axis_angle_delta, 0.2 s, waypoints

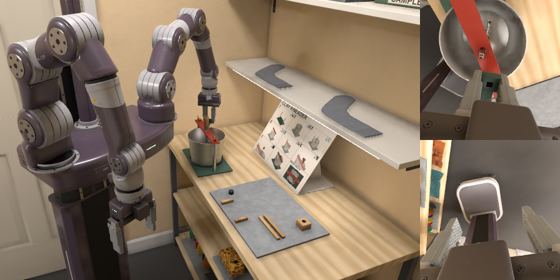R 318 -144 260, 0 0 -100, 0 -100 0, 94. L -37 585 232, 1 0 -100, 89 46 1, 26. Base. Camera 894 -563 882, -56 69 -45, 78 63 1

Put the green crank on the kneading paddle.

right position: 0.0 0.0 0.0
left position: -4.0 1.9 0.2; rotation: 0.04 0.15 -0.99 3.0; gripper: 0.0
base: 0.0 0.0 0.0
